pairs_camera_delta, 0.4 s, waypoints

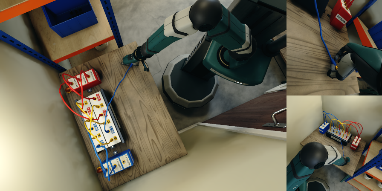R -73 -191 1063, 8 11 99, -100 -3 8, 11, tips 17 29 106, 17 66 108, 7 43 74. Base. Camera 1032, -1 -12 -99

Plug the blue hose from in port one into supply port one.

position x=+0 y=+1 z=+4 grip=-1 thumb thumb_x=+0 thumb_y=+2 thumb_z=+0 index index_x=+0 index_y=-3 index_z=+0 middle middle_x=+0 middle_y=+0 middle_z=+0 | base forward=+0 left=+0 turn_left=+0.0
